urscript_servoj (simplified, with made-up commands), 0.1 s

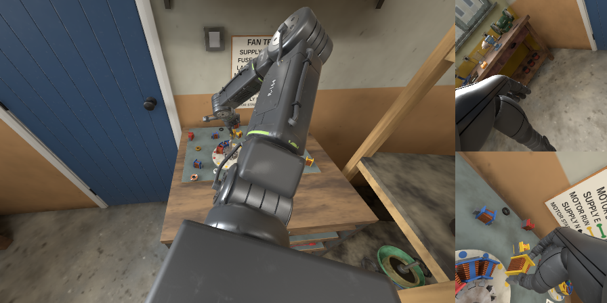R joints 19 125 -65 109 66 -52 94, 208 -674 971, -26 -4 -97, 14 -99 0, 14, tips 13 21 104, 13 58 105, 6 37 53, -8 35 47, -18 34 43. L joints -30 128 25 121 78 -44 66, 504 262 1066, 0 0 -100, -100 0 0, 81, tips 13 10 103, 18 -89 104, 3 -90 105, -11 -90 102, -24 -88 86. Torso joints 731. Base. Head -75 43. Camera 73 -81 1406, 19 -71 -68, -97 -26 0
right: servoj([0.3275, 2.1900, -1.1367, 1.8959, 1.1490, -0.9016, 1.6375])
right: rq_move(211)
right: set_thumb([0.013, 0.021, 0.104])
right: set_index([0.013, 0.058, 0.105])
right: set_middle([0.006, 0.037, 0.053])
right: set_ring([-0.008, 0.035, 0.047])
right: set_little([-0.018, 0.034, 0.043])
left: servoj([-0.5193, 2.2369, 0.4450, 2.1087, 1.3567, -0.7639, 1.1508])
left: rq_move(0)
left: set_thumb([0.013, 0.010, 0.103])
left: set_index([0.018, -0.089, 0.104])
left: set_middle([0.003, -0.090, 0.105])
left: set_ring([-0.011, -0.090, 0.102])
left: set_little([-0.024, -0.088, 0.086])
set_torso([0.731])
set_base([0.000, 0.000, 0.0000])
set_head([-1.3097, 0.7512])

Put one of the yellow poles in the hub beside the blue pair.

right: servoj([0.3088, 2.1618, -1.1139, 1.9121, 1.1707, -1.0016, 1.7448])
right: rq_move(255)
right: set_thumb([0.013, 0.029, 0.103])
right: set_index([0.014, 0.050, 0.103])
right: set_ring([-0.008, 0.035, 0.048])
set_base([0.000, 0.000, 0.0002])
set_head([-1.3083, 0.7512])
